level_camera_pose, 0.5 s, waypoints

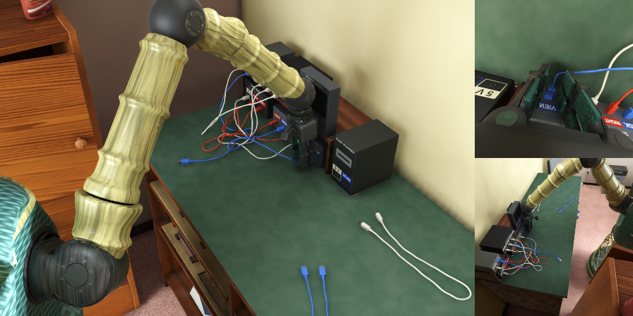R 170 993 1253, 11 99 6, -49 0 87, 26. Base. Camera 1862, -2 62 78, 100 3 0
R543748563511599506451500587026 B500500500

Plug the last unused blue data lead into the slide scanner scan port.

R535739548510599508440500580055
